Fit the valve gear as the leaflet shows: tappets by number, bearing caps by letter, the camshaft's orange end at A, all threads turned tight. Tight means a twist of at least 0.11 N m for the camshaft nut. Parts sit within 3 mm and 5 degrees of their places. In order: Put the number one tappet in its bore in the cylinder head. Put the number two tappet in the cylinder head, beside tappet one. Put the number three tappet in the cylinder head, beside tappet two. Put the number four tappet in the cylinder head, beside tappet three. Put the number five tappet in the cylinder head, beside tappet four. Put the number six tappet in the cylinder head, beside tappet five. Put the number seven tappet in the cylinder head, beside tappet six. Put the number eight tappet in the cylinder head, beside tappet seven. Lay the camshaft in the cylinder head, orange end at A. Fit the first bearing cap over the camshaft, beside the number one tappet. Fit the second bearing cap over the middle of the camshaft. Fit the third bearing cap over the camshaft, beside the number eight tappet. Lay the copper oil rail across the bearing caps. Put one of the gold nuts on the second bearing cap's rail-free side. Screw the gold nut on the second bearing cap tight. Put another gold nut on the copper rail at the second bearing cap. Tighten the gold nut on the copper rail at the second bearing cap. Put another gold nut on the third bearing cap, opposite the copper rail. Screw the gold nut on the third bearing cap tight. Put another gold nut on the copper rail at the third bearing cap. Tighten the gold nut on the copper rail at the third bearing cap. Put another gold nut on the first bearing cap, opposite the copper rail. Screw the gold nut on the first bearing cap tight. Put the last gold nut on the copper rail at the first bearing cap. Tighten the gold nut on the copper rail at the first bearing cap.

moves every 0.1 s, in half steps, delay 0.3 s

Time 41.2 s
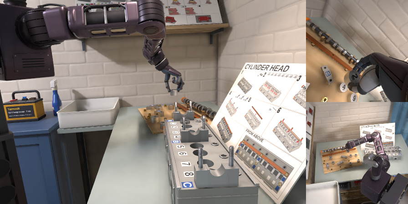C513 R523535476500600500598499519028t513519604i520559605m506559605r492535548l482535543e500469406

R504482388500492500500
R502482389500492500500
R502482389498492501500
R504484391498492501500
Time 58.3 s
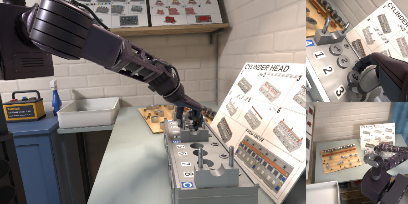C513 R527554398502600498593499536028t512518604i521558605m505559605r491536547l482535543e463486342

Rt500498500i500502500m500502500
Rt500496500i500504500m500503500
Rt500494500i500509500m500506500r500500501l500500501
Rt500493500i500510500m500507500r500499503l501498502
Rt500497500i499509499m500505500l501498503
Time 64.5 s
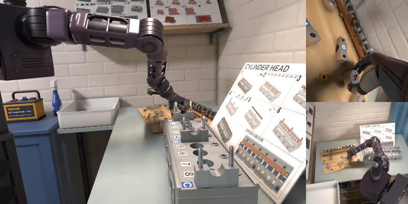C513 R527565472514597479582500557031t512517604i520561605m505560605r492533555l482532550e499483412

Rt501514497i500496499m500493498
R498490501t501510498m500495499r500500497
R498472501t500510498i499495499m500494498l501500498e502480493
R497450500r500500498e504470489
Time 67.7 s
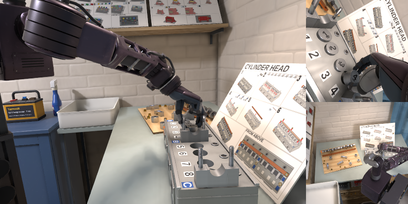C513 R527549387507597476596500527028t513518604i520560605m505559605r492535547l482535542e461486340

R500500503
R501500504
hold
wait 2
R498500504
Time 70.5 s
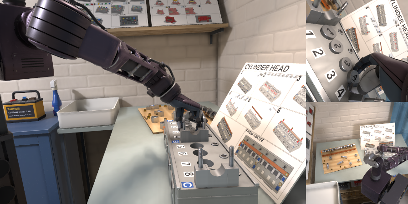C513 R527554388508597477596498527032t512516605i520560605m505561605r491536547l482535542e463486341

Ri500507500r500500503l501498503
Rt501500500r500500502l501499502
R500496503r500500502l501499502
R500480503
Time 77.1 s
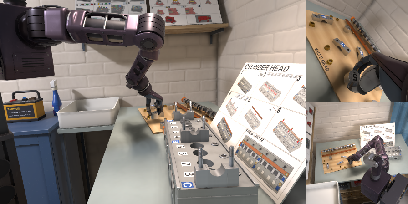C513 R499559473499600500582501558028t513518604i520559605m505559605r492534552l483533547e499481405

R522450407500512500500
R523460401500512500500
R524466400498512501500r500501498l500501499
R525466402497512500500
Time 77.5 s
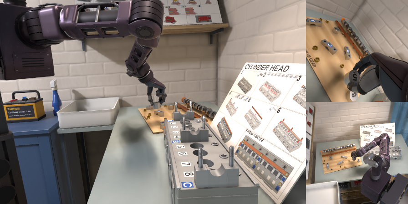C513 R502545461499600501585500553028t513518604i520559605m505559605r492534550l482533544e498474390

R525466402499512498500
R527466400500512500500
R527468400500512500500
R527466400500512500500r500501499e417526423
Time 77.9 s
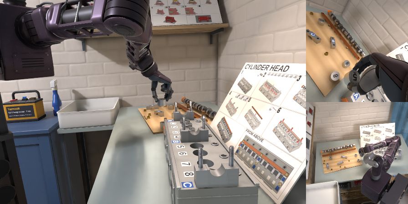C513 R508538440499600500589501545028t513518604i520559605m505559605r492535548l482535543e489474366

R525466402497512500500e421526438
R525466402497512500500
R527466400500512500500
R527466400500512500500
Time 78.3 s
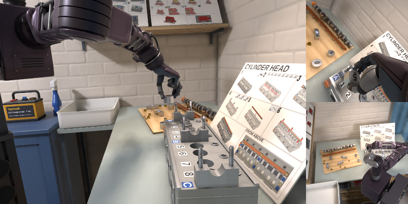C513 R514531419499600501593500538028t513518604i520559605m505559605r492535547l482535543e472479347

R527466403500510500500
R527468403497510500500e455504480
R528470402497512500500e460506483
R526488406500512500500e467506488
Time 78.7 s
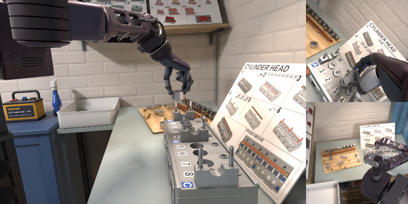C513 R519524398499600501595501530028t513518604i520559605m505559605r492536547l482535543e457482338

R523520414500512500500e472506492
R518552436499510498500e481512495
R509578467e489518499
R504584489e497522503
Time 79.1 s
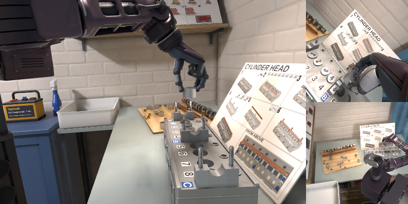C513 R525520377499600501597501522028t513518604i520559605m505559605r492536547l482535543e448483334

R500578500e501520504
R498566504e505520506
R498556504
R500544503
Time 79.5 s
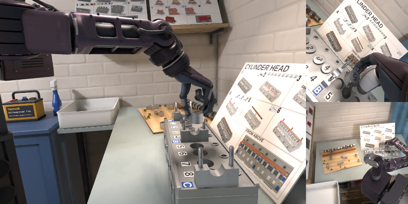C513 R527536370499600501598501519028t513518604i520559605m505559605r492536547l482535543e445486333

R500532503
R498520504
hold
hold
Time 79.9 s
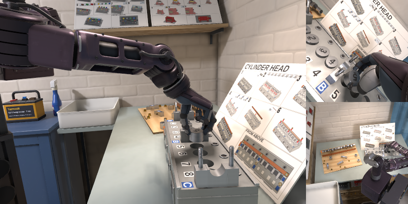C513 R527547370499600500598500519028t513518604i520559605m505559605r492536547l482535543e446489334

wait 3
R501500504
Rt500515496m501492497r499501500
hold
R500498503
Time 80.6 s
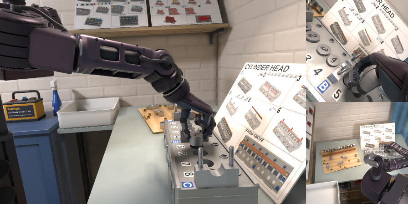C513 R527549370500600501598500519028t513518604i520559605m505559605r492536547l482535543e446490335

hold
hold
R500500503497502500500
R500502503492502499500
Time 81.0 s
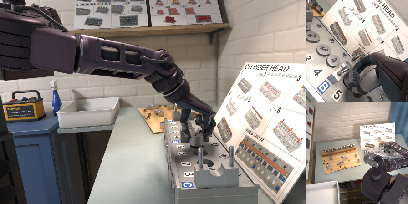C513 R527549371500600501598500519028t512518604i520559605m506559605r491536547l482535543e446490335

R498504504492502499500
R498508504494500499500
R500510503
R500510503t502516497
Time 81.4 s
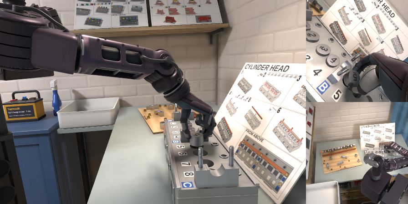C513 R527549370500600498598500518028t512518604i520559605m506559605r491536547l482535543e447490335

R500510503
R500512503
R500512503
R498510501
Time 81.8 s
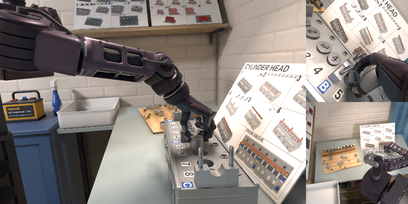C513 R527551371500600496598501518028t512518604i520559605m506559605r491536547l482535543e448491335

R498506501
hold
hold
Rt501509498i499496499m499495499
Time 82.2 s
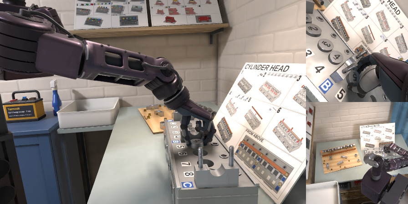C513 R527554371500600496598501518028t513518605i520559605m506559605r491536547l482535543e448491335

Rt500501500i500499500m500499500
Rt500498500i500502500m500502500
Rt500496500i500504500m501504500
Rt500493500i500508500m500509500r500500501l500500501
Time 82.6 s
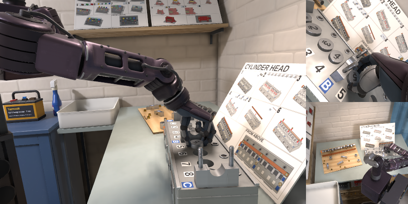C513 R527554371500600496598501518029t513517605i520559605m506559605r491536547l482535543e448491336

Ri500509500r500498503
Rt500497500i500508500m499505500r500498506l500499504
R500500503i500503500r500499503l500499503
R500492503i500499500r500500502l501498503
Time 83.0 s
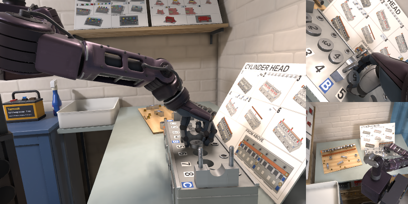C513 R527554371500600496598501518040t512512605i520564605m506565606r491536548l482535544e448491336

R500476503r500500502l501499503
R500454503e493490495
R499432506e495482494
R500418518r500500502l500500501e502480496
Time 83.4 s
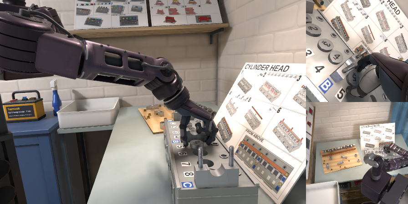C513 R527553371500600496598501518045t512510605i520569605m505568606r491534552l482533547e448491335

R499416542500502500500l500500501
R499428571
R500456595501502502500
R500484611501504502500
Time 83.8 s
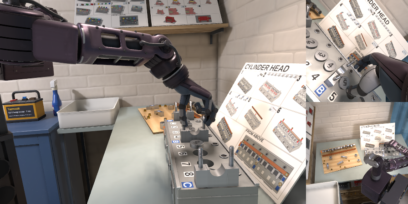C513 R527539373500600496598500518045t512510605i520568605m505568606r491534554l482533549e447488334

R500498617e576494539
R500502617502502499500
R500500617502504499500
R500502617
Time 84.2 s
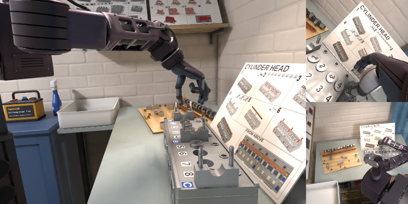C513 R527531392500600497599501515045t512510605i520568605m505568606r491534555l482533550e457484338

R500502617503502500500
R498504615503502500500
R497504613503504500500
R498504615
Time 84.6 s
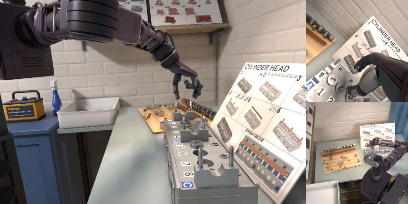C513 R527531416500600497599500513045t512510605i520568605m505568606r491534555l482533550e475480350

R498508615503504500500e557478608
R497520606
R497542588503502500500
R498560564502502499500
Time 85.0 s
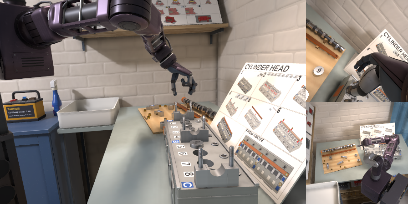C513 R528532440500600499599500511045t512510605i520568605m505568606r491534555l482533550e490471369

R498570535
R499568514
R497560503e503522523
R497548500e502514519
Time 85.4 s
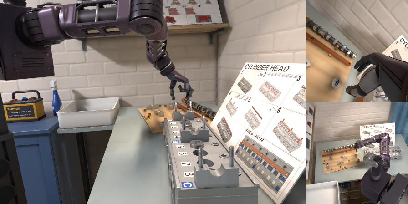C513 R527542456500600499600500509045t512510605i520568605m505568606r491534555l482533550e498471390

R497536500
R497522500
R497510500
hold
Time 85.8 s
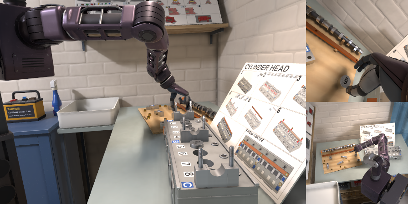C513 R527554457500600500600500509045t512510605i520568605m505568606r491534555l482533550e499476396

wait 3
R499498498
hold
hold
R497498500
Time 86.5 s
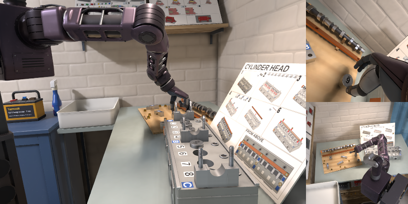C513 R527557457500600500600500509045t512510605i520568605m505568606r491534555l482533550e499477397

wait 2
R497508500
R497520500
R497524500
R498524501
R497524503
